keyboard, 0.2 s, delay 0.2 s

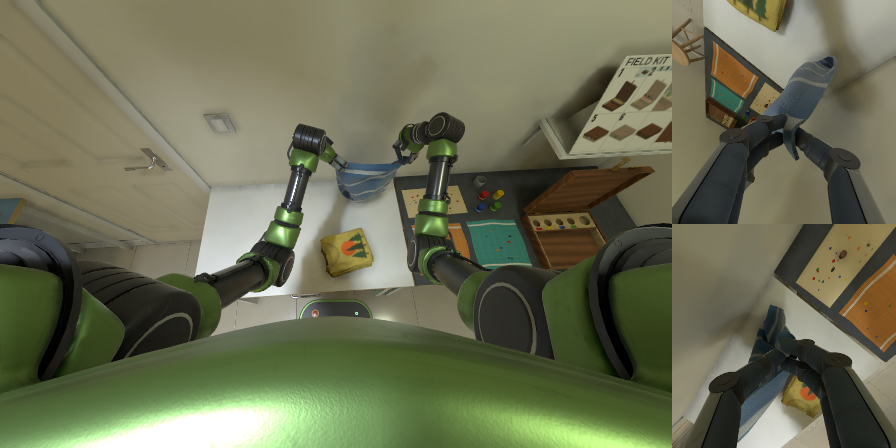R 247 668 565, 0 99 16, 72 11 -69, 0, tips 0 -8 145, 12 5 146, -12 3 146. L 23 664 525, 58 81 8, -52 30 80, 0, tips 0 9 145, 12 -4 148, -12 -6 147. Base. Head 0 66. Camera 1820, 0 91 40, 100 0 0

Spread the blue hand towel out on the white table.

R> a6 r14 s1 i1 e4 j1 L> a10 r13 w3 i4 e3
